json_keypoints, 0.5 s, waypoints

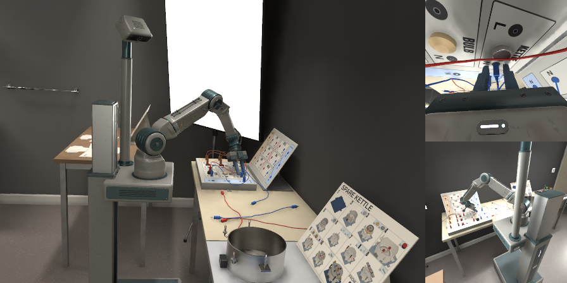R 550 281 64, 21 -53 -82, 92 38 -1, 27. Base. Camera 170 -1601 683, 11 97 -23, 99 -9 7
{"arm": {"points": [524.8, 344.8, 162.4, 528.2, 272.2, 64.1, 571.5, 290.0, 63.6]}, "base": [0.0, 0.0, 0.000]}

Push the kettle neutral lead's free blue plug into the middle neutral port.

{"arm": {"points": [517.3, 360.1, 226.2, 519.6, 286.5, 127.9, 567.7, 307.4, 127.4]}}
